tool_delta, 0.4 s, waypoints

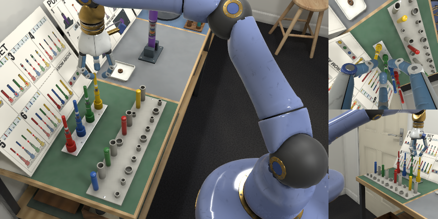R -148 618 672, -1 100 1, 21 1 -98, 25, tips 0 -21 146, 18 10 146, -18 10 146. Base. Camera 801, 6 75 66, 100 -7 0

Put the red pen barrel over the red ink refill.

R553590558499500500501i500500500m499500500 B500500500
